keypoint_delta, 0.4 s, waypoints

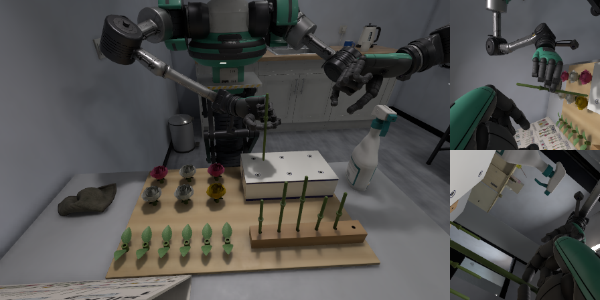R 103 251 489, 8 2 -100, 99 -9 8, 0, tips 18 37 107, 19 54 107, 7 45 65, -10 42 57, -21 41 52. L 264 176 451, -55 71 -44, 80 30 -53, 10, tips 15 -29 124, 15 -65 125, 6 -43 74, -10 -41 66, -21 -39 59. Base. Camera 1272, -1 54 84, 100 3 0

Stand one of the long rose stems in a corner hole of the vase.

R484517487502496499511497501t500504498i501496498m500500500r500500500l500500500 L500500500503502498496499502t500500500i500501500m500500499r500500499l500500500 B500500500
